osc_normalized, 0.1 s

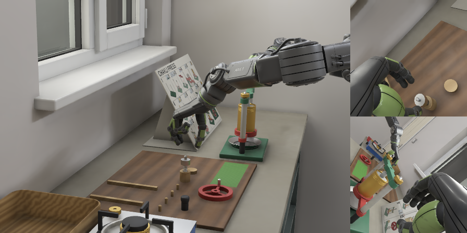R 553 -132 208, 11 59 -80, -15 80 58, 30, tips 15 25 124, 21 69 125, 4 70 125, -12 70 122, -28 72 109. L 463 422 125, 2 1 -100, -99 -15 -2, 41, tips 15 -19 125, 24 -74 125, 6 -75 125, -10 -40 66, -22 -39 59. Base. Camera -394 1657 588, 57 -78 -25, -80 -60 2

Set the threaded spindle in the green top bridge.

[0.000, 0.000, 0.000, 0.000, 0.000, 0.000, 0.37, 0.000, 0.000, 0.000, 0.000, 0.000, 0.000, 0.000, 0.000, 0.000, 0.000, 0.000, 0.000, 0.000, 0.000, 0.000, 0.005, 0.033, -0.020, 0.001, -0.003, 0.056, 0.16, 0.000, 0.000, 0.000, 0.000, 0.000, 0.000, 0.000, 0.000, 0.000, 0.000, 0.000, 0.000, 0.000, 0.000, 0.000, 0.000, 0.000, 0.000]
